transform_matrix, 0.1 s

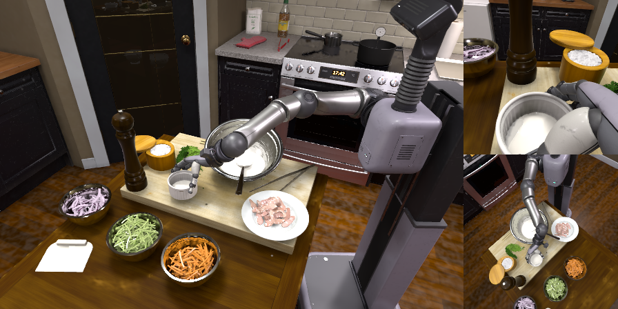R 709 136 1002, 47 48 -74, 66 -75 -7, 81, tips 13 -8 103, 17 91 101, 3 89 105, -11 89 103. Camera 555 830 1613, 1 -81 -59, -100 -2 1
matrix: 0.589 0.656 0.472 0.709 0.455 -0.752 0.477 0.136 0.668 -0.067 -0.741 1.002; gripper: 0.081; thumb: 0.013 -0.008 0.103; index: 0.017 0.091 0.101; middle: 0.003 0.089 0.105; ring: -0.011 0.089 0.103

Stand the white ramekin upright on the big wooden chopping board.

matrix: 0.589 0.656 0.472 0.708 0.455 -0.752 0.477 0.136 0.668 -0.066 -0.741 0.993; gripper: 0.071; thumb: 0.011 0.005 0.105; index: 0.017 0.087 0.103; middle: 0.004 0.073 0.106; ring: -0.010 0.082 0.104
